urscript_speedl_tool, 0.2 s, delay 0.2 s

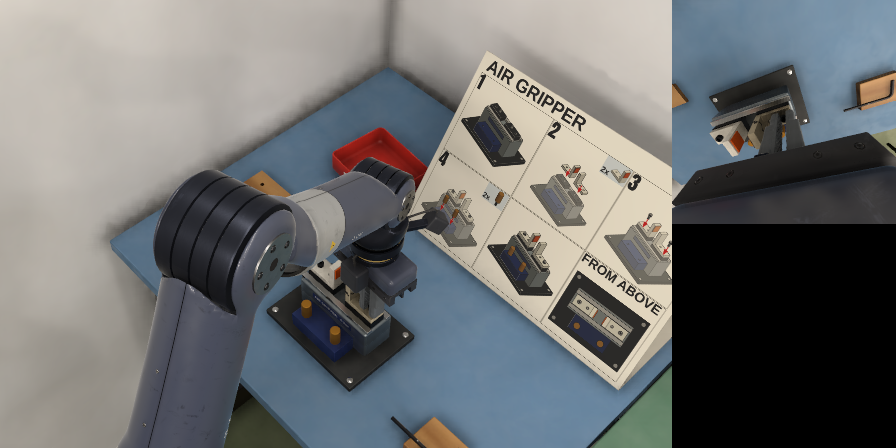R 55 1012 696, 0 100 -1, 64 -1 -77, 9. Base. Camera 1915, 0 77 64, 100 -1 0

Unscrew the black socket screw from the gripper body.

speedl(in_tool([0.000, 0.000, 0.000, -0.02, -0.01, -0.01]), a=5)
rq_move(255)
set_base([0.000, 0.000, 0.00])
